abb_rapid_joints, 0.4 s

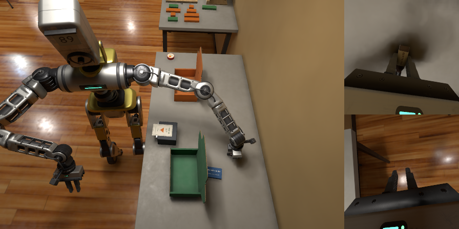R joints 89 37 -107 112 51 -70 87, 485 -120 138, 50 0 -87, 0 -100 0, 22. L joints 60 77 -98 48 98 -49 55, 327 714 18, 4 24 -97, 99 -15 0, 23. Torso joints 437. Base. Camera 730 299 1117, -54 5 -84, 8 100 1
T_ROB_R: MoveAbsJ [88.8,36.8,-106.9,112.5,50.9,-69.8,86.8], vmax, fine, tool0;
T_ROB_R: g_MoveTo 22.2;
T_ROB_L: MoveAbsJ [59.8,76.7,-97.8,48.0,98.4,-49.4,54.7], vmax, fine, tool0;
T_ROB_L: g_MoveTo 23.3;
Set_torso [437.4];
Set_base [0.0,0.0,0.0];

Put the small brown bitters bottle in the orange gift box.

T_ROB_L: MoveAbsJ [63.9,81.2,-96.4,54.5,93.3,-53.4,57.8], vmax, fine, tool0;
T_ROB_L: g_MoveTo 18.4;
